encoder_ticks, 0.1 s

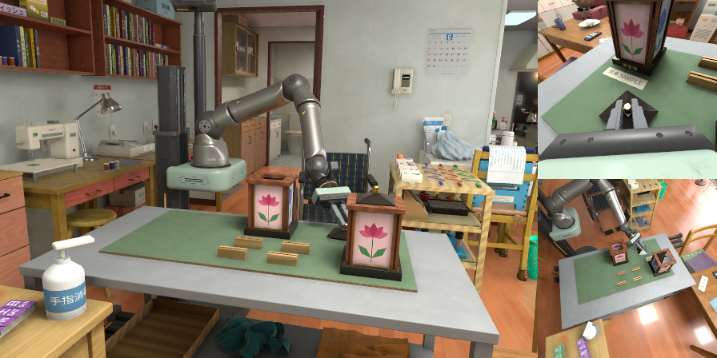R joints 3 62 -39 96 12 -18 33, 611 -433 45, 47 -69 -54, -83 -56 0, 14. Torso joints 446. Base. Camera 660 -1552 395, -23 95 -20, 97 24 2
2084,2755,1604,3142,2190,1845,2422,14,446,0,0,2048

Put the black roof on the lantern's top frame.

2088,2745,1609,3146,2180,1843,2419,1,446,0,0,2048
